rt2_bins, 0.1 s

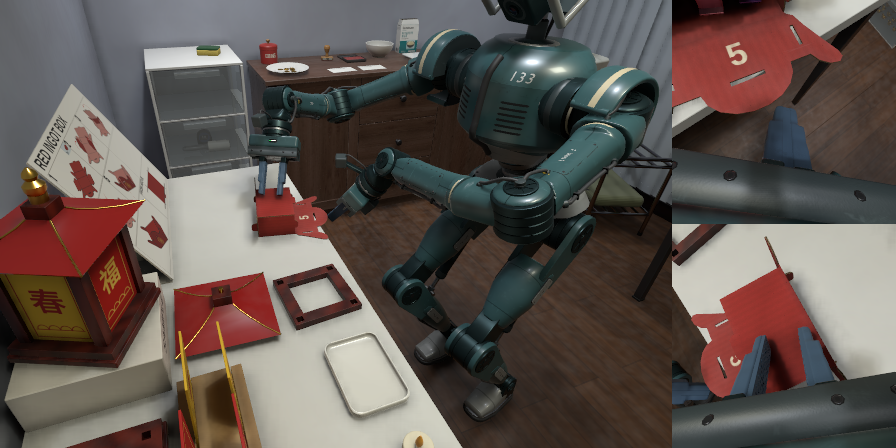R 565 -186 67, 37 51 -78, 80 -59 0, 30. L 435 -126 -6, 36 -53 -77, -83 -55 -1, 0. Base. Camera 878 605 534, -44 -71 -55, -86 51 2

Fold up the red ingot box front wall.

0 128 128 128 128 128 128 187 130 128 129 128 128 128 254 128 128 128
